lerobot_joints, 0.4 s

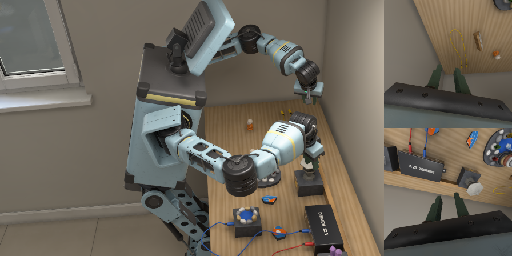R joints 119 56 -97 106 92 -77 20, 512 -274 268, 22 13 -97, -49 87 0, 30. L joints 122 9 -109 70 90 -94 123, 586 117 266, 16 38 -91, -91 42 1, 30. Torso joints 479. Base. Camera 186 -1511 1398, -5 80 -60, 99 -1 -10
{"right_j1.pos": 118.6, "right_j2.pos": 56.3, "right_j3.pos": -97.2, "right_j4.pos": 105.6, "right_j5.pos": 92.3, "right_j6.pos": -77.0, "right_j7.pos": 20.1, "right_grip.pos": 27, "left_j1.pos": 121.8, "left_j2.pos": 9.1, "left_j3.pos": -109.3, "left_j4.pos": 69.8, "left_j5.pos": 90.0, "left_j6.pos": -93.6, "left_j7.pos": 122.8, "left_grip.pos": 27, "t1.pos": 478.9, "forward.pos": 0.0, "left.pos": 0.0, "turn_left.pos": 0.0}

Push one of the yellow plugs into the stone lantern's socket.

{"right_j1.pos": 118.6, "right_j2.pos": 56.5, "right_j3.pos": -97.2, "right_j4.pos": 105.8, "right_j5.pos": 92.2, "right_j6.pos": -77.0, "right_j7.pos": 20.2, "right_grip.pos": 27, "left_j1.pos": 121.9, "left_j2.pos": 9.0, "left_j3.pos": -109.3, "left_j4.pos": 69.9, "left_j5.pos": 90.1, "left_j6.pos": -93.7, "left_j7.pos": 122.9, "left_grip.pos": 27, "t1.pos": 479.0, "forward.pos": 8.7, "left.pos": 15.1, "turn_left.pos": 11.7}
